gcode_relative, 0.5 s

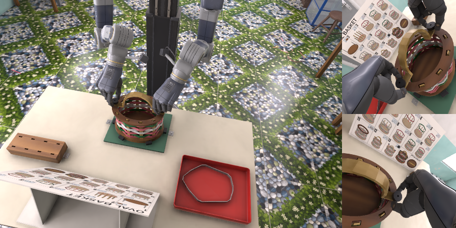R 414 -90 150, -1 0 -100, 97 -23 -1, 12, tips 16 29 124, 15 67 125, 6 45 62, -10 43 56, -22 42 51. L 417 95 150, -1 0 -100, -83 55 0, 12, tips 14 -28 124, 15 -66 125, 7 -45 62, -10 -43 56, -22 -41 51. Base. Camera 977 170 813, -63 -5 -77, -16 98 7

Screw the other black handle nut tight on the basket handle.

T1 G91 G1 X0.8 Y-0.5 Z0.5 A-0.2 B0.1 C52.4 S10.9
T1 M100 (thumb) 0.2 2.3 0.0
T1 M100 (index) -0.3 -1.9 0.3
T1 M100 (middle) 0.0 -2.0 12.1
T1 M100 (ring) 0.1 -3.3 11.3
T1 M100 (little) 0.6 -3.0 8.9
T2 G91 G1 X-0.1 Y-0.2 Z0.2 A0.3 B0.0 C52.8 S10.6
T2 M100 (thumb) -0.3 -2.5 0.0
T2 M100 (index) 0.0 2.1 0.9
T2 M100 (middle) 0.0 2.0 12.1
T2 M100 (ring) 0.1 3.2 10.3
T2 M100 (little) 0.6 2.0 7.8
